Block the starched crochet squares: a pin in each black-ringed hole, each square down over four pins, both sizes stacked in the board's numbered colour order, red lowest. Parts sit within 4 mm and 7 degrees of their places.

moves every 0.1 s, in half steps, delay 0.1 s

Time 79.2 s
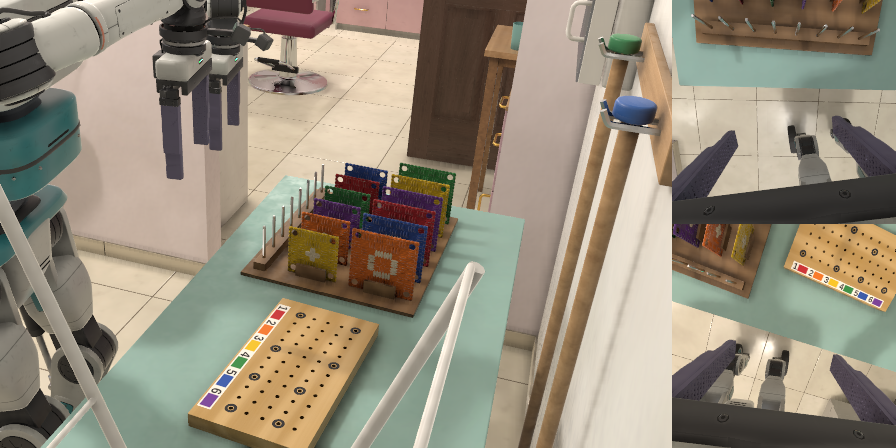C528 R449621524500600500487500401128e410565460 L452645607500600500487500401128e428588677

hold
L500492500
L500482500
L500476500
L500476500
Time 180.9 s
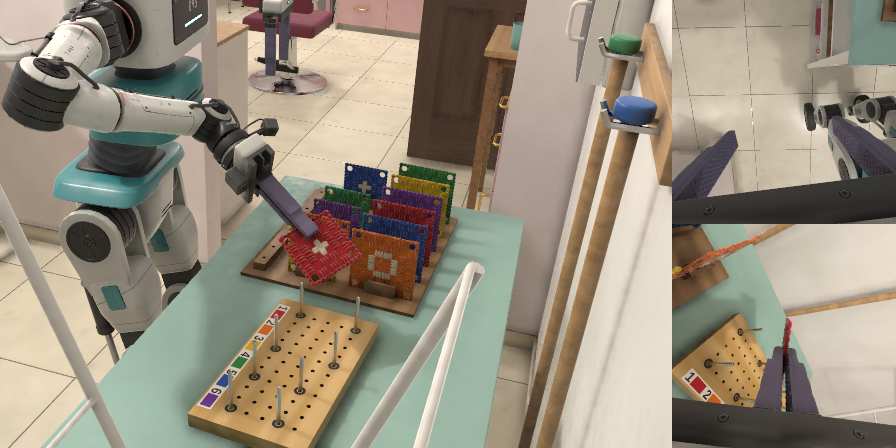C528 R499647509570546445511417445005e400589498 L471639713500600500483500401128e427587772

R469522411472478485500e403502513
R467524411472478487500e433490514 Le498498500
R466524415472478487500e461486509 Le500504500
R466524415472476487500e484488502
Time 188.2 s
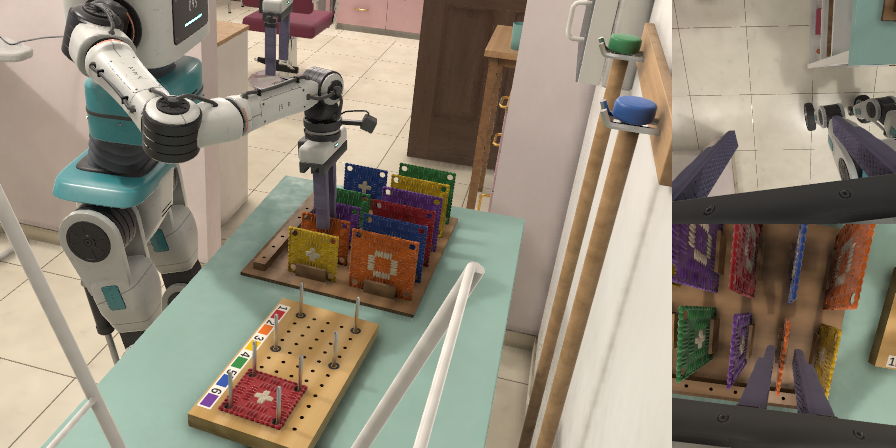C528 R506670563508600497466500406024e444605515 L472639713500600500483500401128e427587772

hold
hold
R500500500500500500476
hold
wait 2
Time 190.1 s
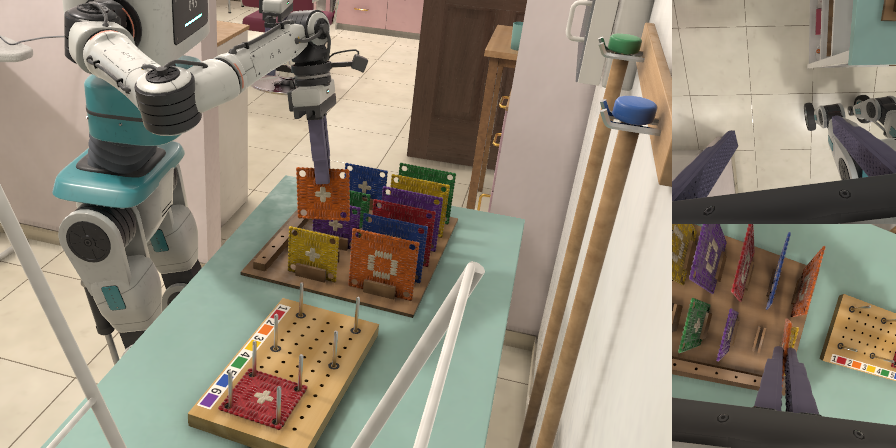C528 R503642555517596480480483403005e444593513 L472639713500600500483500401128e427587772

R486476435471478489500e459474473
R486494429470478487500e448496470
R487510423470480487500e438504467
R486520419472480487500
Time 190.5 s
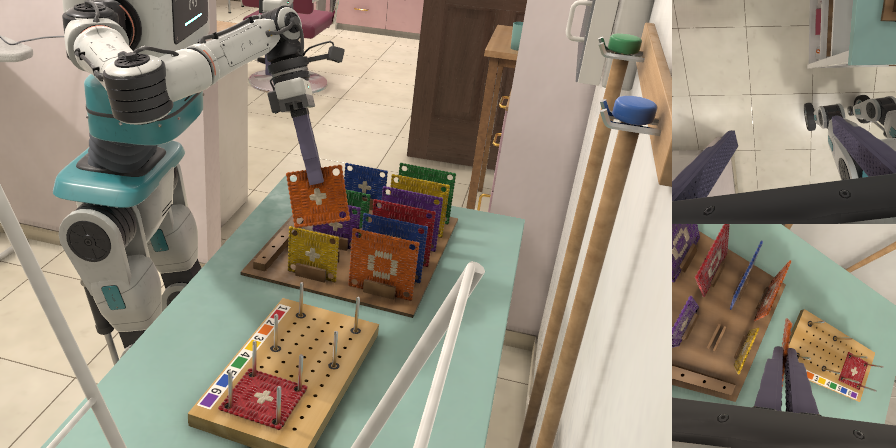C528 R500638540530588463493463407005e435587507 L471639713500600500483500401128e427586772

R486524419472480487500
R485524421472478487500
R485522423470478487500
R485520425470478485500
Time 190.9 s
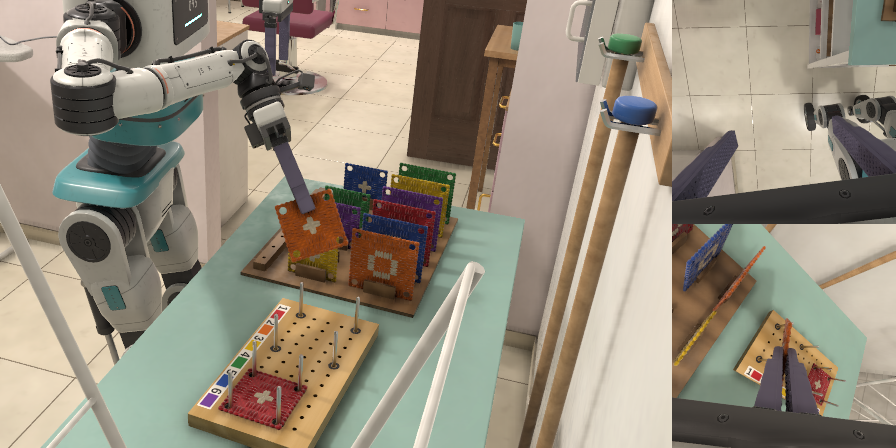C528 R496643520547573450504442418005e413590499 L471639713500600500483500401128e427587772

R487518427472478485500
R488516429472478487500
R486514429470480487500
R486514429470480485500
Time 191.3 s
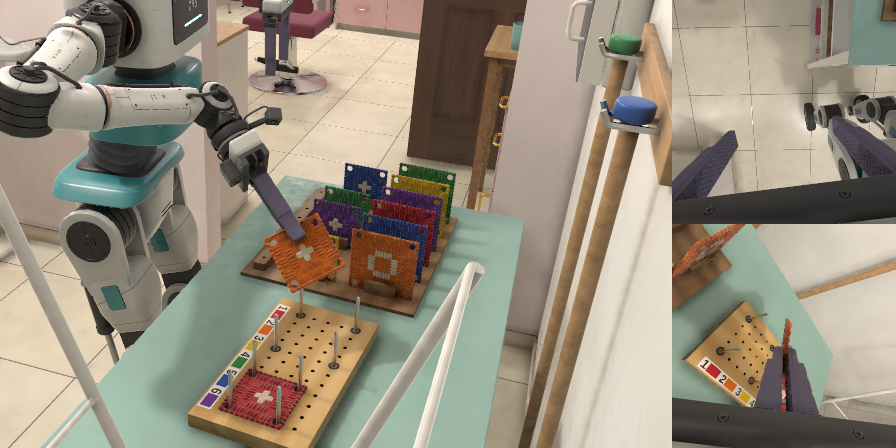C528 R493647505562556445510425434005e393590498 L471639713500600500483500401128e427587772

R486516431470478485500
R486518431470478487500
R486518431472478487500
R484520431472478487500
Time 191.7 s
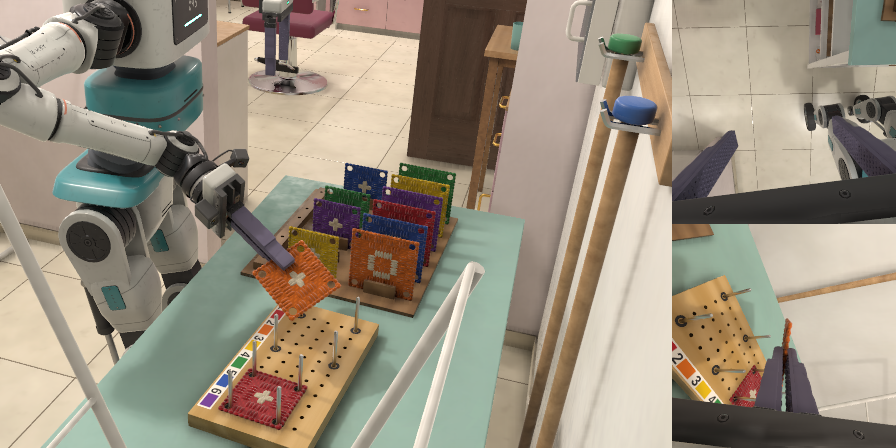C528 R490651491574540445511413451005e382588500 L471639713500600500483500401128e427587772

R482522434470478487500
R482522434470478487500
R482524434472478487500
R480524436472476487500
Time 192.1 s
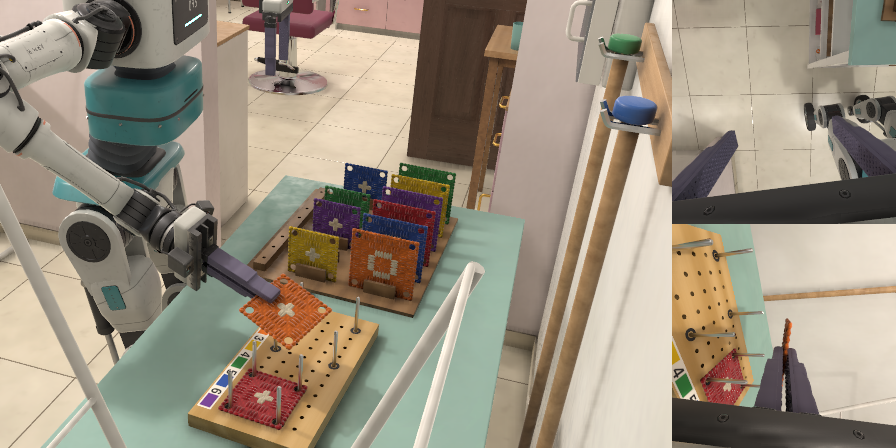C528 R486656476585521452508404473005e378586501 L471639713500600500483500401128e427587772

R479526440472476487500
R480528450475478489500
R483528462479480490500
R487524473483486492500
